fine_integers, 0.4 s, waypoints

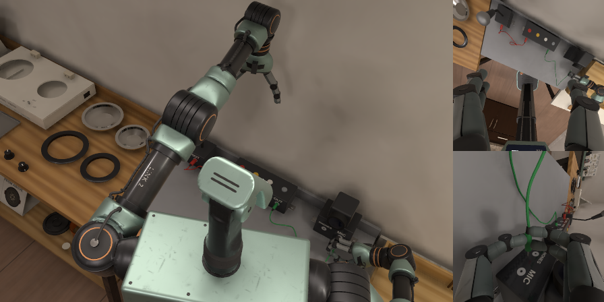R 467 -324 60, 28 78 -56, 21 52 83, 3, tips 0 -11 128, 12 9 130, -12 9 130. L 624 11 534, 0 0 -100, 0 -100 0, 126, tips 0 75 145, 12 -74 147, -12 -74 147. Base. Camera -340 -29 1327, 68 7 -73, 17 -98 7
46735,-32376,6041,4874,26035,13841,274,0,-1072,12811,1151,894,13003,-1151,929,13001,62370,1142,53403,-31384,7,50,12610,0,7514,14544,1151,-7409,14653,-1151,-7409,14653,0,0,0

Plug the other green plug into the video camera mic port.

49785,-33780,3879,4228,25414,13880,0,0,370,11849,1151,-289,12225,-1151,-430,12231,62356,998,53432,-31389,12,66,12610,0,7516,14543,1152,-7410,14652,-1151,-7410,14652,-2,-11,-1
